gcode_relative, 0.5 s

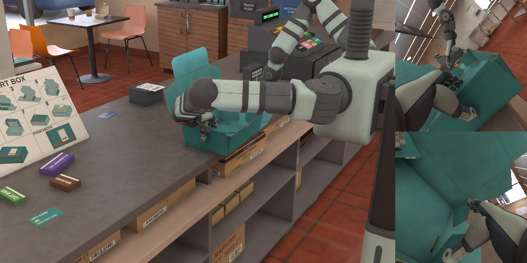R 510 -167 1019, 9 -2 -100, 99 -7 9, 81, tips 13 -32 89, 18 110 90, 3 110 91, -11 111 88. L 519 64 1003, 4 -39 -92, -8 92 -39, 62, tips 13 -2 105, 18 -77 105, 4 -77 105, -10 -77 102. Base. Camera -327 1323 1654, 53 -75 -39, -82 -58 -2

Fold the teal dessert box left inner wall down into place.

T1 G91 G1 X-20.0 Y-4.3 Z6.9 A-0.7 B-3.6 C-0.5 S80.6
T2 G91 G1 X-0.3 Y-0.1 Z-0.1 A0.0 B0.0 C0.0 S61.1
T2 M100 (index) -1.0 -0.1 -0.9
T2 M100 (middle) -0.9 0.3 0.3
